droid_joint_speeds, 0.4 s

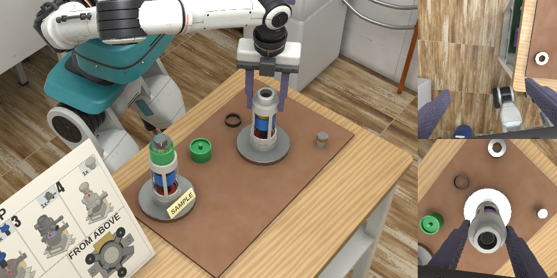R joints 127 21 -124 87 -53 76 122, 488 -116 154, 0 0 -100, 94 33 0, 59. L joints 121 46 -95 99 114 -103 55, 430 220 242, 0 0 -100, 0 -100 0, 128. Torso joints 303. Base. Camera 864 -1067 1191, -32 58 -75, 89 46 -2

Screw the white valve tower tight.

[0.14, -0.12, -0.24, -0.02, 0.23, -0.13, 1.20, 0.61, 0.00, 0.00, 0.00, 0.00, 0.00, 0.00, 0.00, 0.00, 0.000, 0.000, 0.000, 0.000]
